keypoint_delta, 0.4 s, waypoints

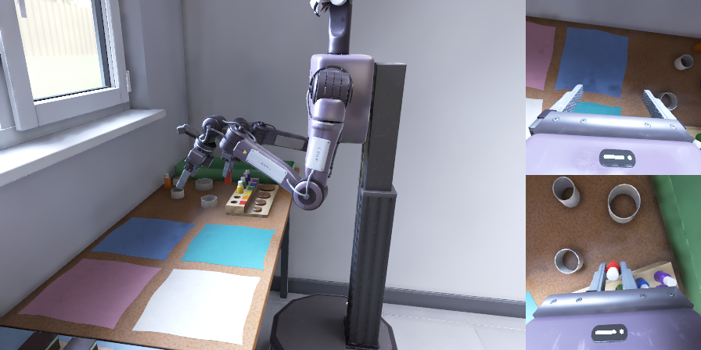R -145 505 1486, -28 95 14, 43 0 90, 25. L -251 421 1179, -49 87 8, 15 -1 99, 110. Base. Camera 606, 0 33 95, 100 -1 0

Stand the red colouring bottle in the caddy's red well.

R510500396505500487487500484 L500500500
